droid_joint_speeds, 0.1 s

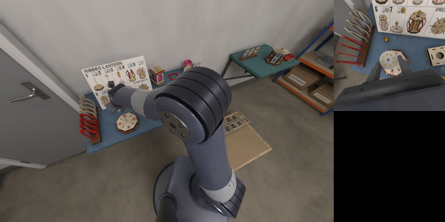R joints -71 36 81 0 30 0, 258 565 205, 18 51 -84, 94 -34 0, 48. Torso joints 503. Base. Camera 7 180 716, 52 19 -83, 35 -94 0

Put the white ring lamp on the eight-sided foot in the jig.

[-0.01, 0.07, 0.06, -0.01, -0.13, 0.01, 0.65, -0.001, 0.000, 0.000, 0.00]
